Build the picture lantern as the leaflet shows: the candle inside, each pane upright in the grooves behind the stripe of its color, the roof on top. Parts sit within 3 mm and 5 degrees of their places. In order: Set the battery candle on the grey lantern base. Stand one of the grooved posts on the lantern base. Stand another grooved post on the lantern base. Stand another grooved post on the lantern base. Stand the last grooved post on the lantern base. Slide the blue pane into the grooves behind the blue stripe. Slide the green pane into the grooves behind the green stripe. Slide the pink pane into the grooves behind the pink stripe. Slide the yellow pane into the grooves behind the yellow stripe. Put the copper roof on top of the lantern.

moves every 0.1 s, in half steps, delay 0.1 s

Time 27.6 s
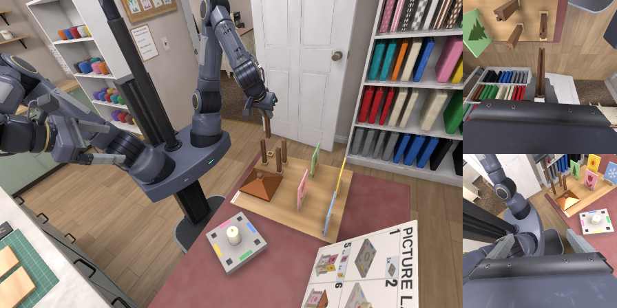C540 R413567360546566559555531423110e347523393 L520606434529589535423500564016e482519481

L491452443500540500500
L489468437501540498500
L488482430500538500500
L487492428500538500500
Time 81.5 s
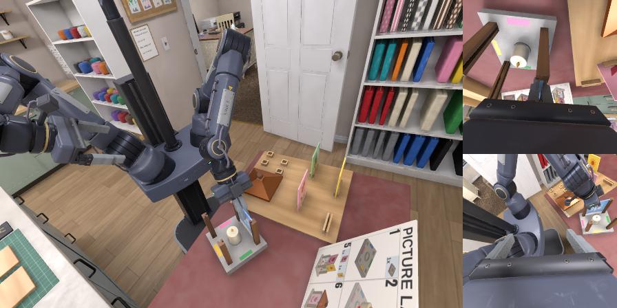C540 R413568360546566559555531423110e347523393 L489638342526586457585501552004e497540425

hold
hold
hold
hold
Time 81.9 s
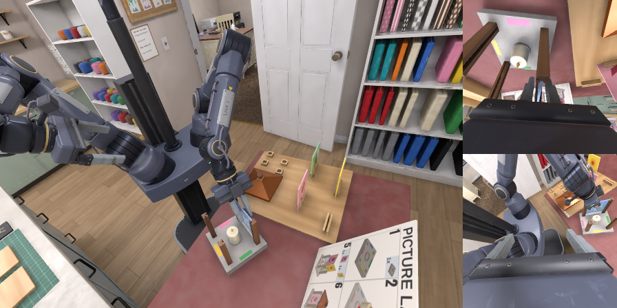C540 R413568360546566559555531423110e347523393 L489639342526586457585501552023e497540425

L501492504
L498482506e506498510
L495466509
L495446511
L497432518500502500500
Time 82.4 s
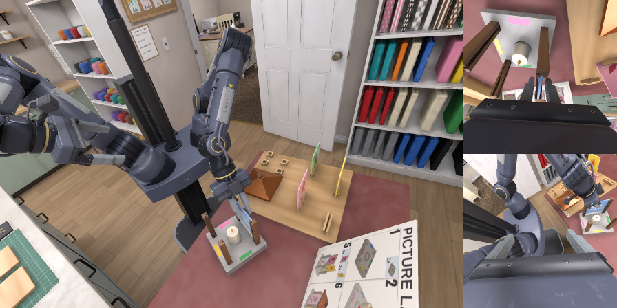C540 R413568360546566559555531423110e347523393 L488633343526586457585501552023e497537429

L504432524500504500500
L521444535500510500500
L543460547500520500500
L561478558500528500500
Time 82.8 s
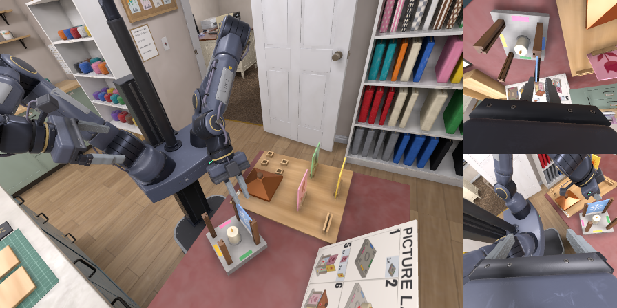C540 R413567360546566559555531423110e347523393 L490621347524586456587501549023e498533438

L573494566500534500500
L576506569502536501500e551514591
L580510570502538501500
L579510568500538500500
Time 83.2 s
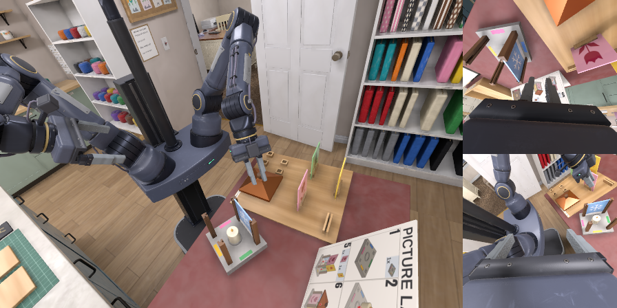C540 R413567360546566559555531423110e347523393 L505619360513587452596500527023e507533457

L577510567500538500500
L578510570500538500500
L578512570501538498500e547560577
L580512570501540498500
